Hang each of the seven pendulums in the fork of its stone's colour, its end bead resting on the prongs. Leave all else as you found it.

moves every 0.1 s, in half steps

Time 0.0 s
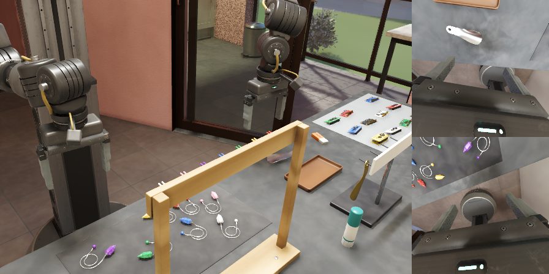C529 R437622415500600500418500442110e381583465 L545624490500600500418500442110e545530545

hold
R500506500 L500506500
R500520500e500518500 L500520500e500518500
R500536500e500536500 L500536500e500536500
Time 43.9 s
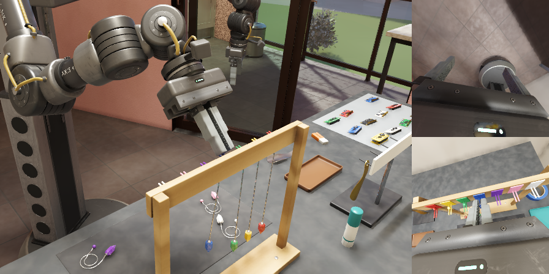C529 R512580378548570447426500432006e422577425 L534635604500600500474500403110e499541645

R505504493
hold
R500500498
R500500500
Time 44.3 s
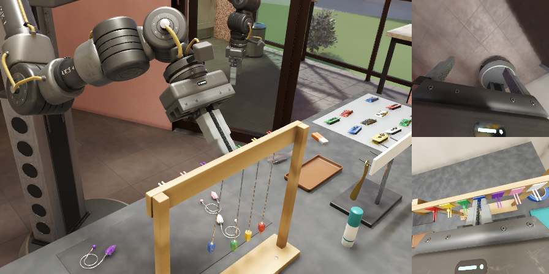C529 R512581377548570447426500432006e422576424 L534635604500600500474500403110e499541645

hold
hold
hold
R500500500500500500515
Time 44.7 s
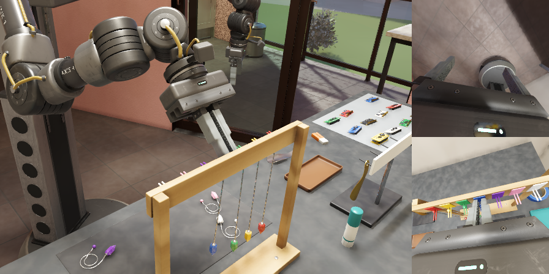C529 R512581377548570447426500432006e422576424 L534635604500600500474500403110e499541645

hold
hold
hold
hold
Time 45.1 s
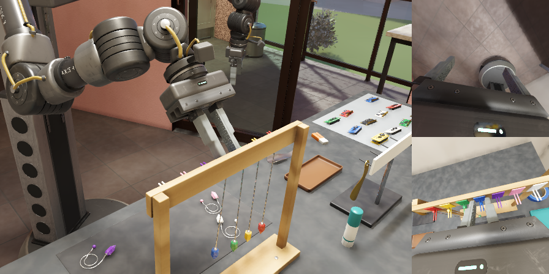C529 R512581377548570447426500432021e422576424 L534635604500600500474500403110e499541645

hold
hold
hold
hold
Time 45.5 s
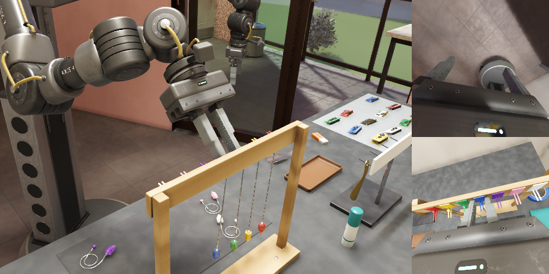C529 R512581377548570447426500432021e422576424 L534635604500600500474500403110e499541645

hold
hold
hold
hold
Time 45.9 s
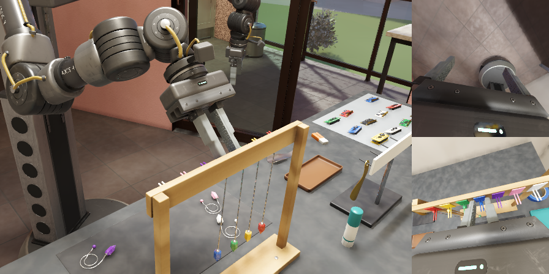C529 R512581377548570447426500432021e422576424 L534635604500600500474500403110e499541645

hold
hold
hold
hold
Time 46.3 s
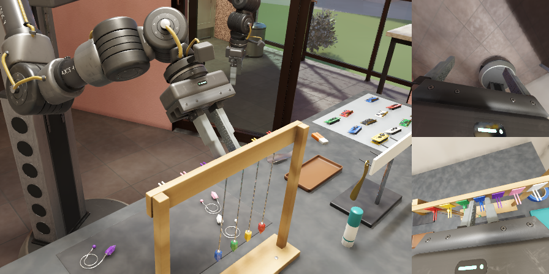C529 R512581377548570447426500432021e422576424 L534635604500600500474500403110e499541645

hold
hold
hold
hold
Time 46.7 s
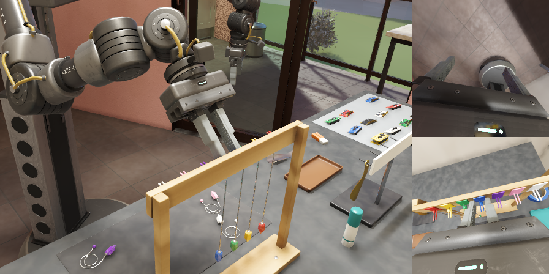C529 R512581377548570447426500432021e422576424 L534635604500600500474500403110e499541645

R491498509
R482498520
R469496533
R463498537502504498500
